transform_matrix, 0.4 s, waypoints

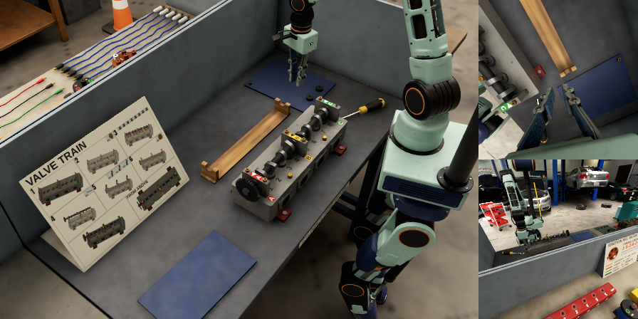R 432 -200 169, -2 1 -100, 85 -53 -2, 21. Base. Camera 159 1109 1140, 24 -65 -72, -94 -34 0
matrix: 0.527 0.850 -0.016 0.432 0.850 -0.527 0.010 -0.200 0.000 -0.019 -1.000 0.169; gripper: 0.021
base: 0.000 0.000 0.000

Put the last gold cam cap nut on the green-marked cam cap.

matrix: 0.017 1.000 -0.001 0.495 1.000 -0.017 0.007 -0.237 0.007 -0.001 -1.000 0.143; gripper: 0.022
